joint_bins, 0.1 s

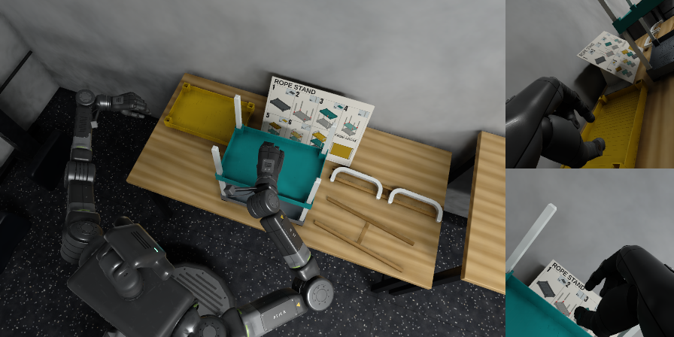R joints 81 34 -49 114 34 -66 41, 602 -55 405, 56 25 -79, 71 36 61, 13, tips 15 27 124, 15 67 125, 6 44 74, -10 40 66, -22 39 59. L joints 52 50 4 43 102 -89 -82, 568 510 188, 37 -41 -83, -54 63 -55, 12, tips 15 -28 124, 15 -66 125, 6 -44 74, -10 -40 66, -22 -39 60. Torso joints 167. Base. Camera 149 -309 1437, 34 23 -91, 56 -83 0

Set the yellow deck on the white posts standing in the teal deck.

128 128 128 128 128 128 128 34 128 128 128 128 128 128 128 128 128 128 128 128 128 128 128 128 128 128 128 128 128 128 31 128 128 128 128 128 128 128 128 128 128 128 128 128 128 128 128 124 151 120
